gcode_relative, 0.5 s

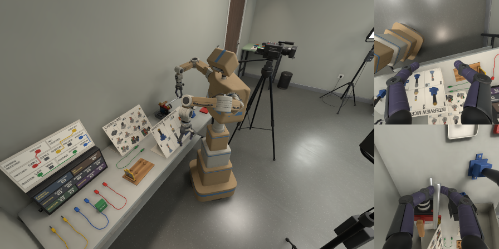R 311 -481 1034, 4 4 -100, -62 79 1, 7, tips 0 -11 145, 0 13 146. L 398 395 1198, 0 0 -100, 83 55 0, 73, tips 0 45 146, 0 -45 147. Base. Camera 556 1236 2033, -15 -76 -63, -98 20 0

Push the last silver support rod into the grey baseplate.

T1 G91 G1 X-0.3 Y-78.4 Z-83.6 A1.1 B-0.4 C-10.6 S0.0
T2 G91 G1 X0.1 Y-0.4 Z0.0 A0.0 B0.0 C0.0 S73.8
